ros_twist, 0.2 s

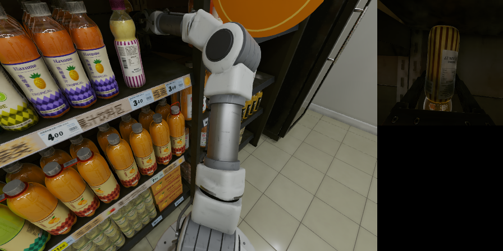R 741 -254 1213, 98 -6 -18, 7 100 0, 62. Camera -17 83 1340, 56 -51 -65, -67 -74 0

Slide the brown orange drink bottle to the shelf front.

twist: {linear: {x: 0.000, y: 0.001, z: 0.004}, angular: {x: 0.01, y: -0.04, z: 0.01}}
gripper: {position: 0.052}
